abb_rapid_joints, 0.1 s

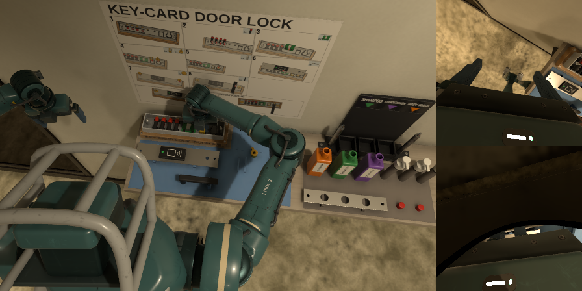R joints 89 25 -100 86 -95 78 -118, 518 -94 46, 9 0 -100, 0 -100 0, 17. L joints 111 68 -105 112 -85 89 -122, 427 324 161, 9 2 -100, 25 -97 0, 110. Torso joints 371. Base. Camera -27 -214 1034, 44 5 -90, 12 -99 0
T_ROB_R: MoveAbsJ [89.3,24.9,-99.7,85.9,-94.6,77.7,-118.0], vmax, fine, tool0;
T_ROB_R: g_MoveTo 17.0;
T_ROB_L: MoveAbsJ [111.0,68.2,-104.6,112.1,-85.3,88.8,-122.3], vmax, fine, tool0;
T_ROB_L: g_MoveTo 110.0;
Set_torso [370.6];
Set_base [0.0,0.0,0.0];

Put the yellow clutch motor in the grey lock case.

T_ROB_R: MoveAbsJ [89.2,24.9,-99.8,85.8,-94.7,77.7,-118.0], vmax, fine, tool0;
T_ROB_R: g_MoveTo 27.0;
Set_base [-0.2,-0.2,0.0];
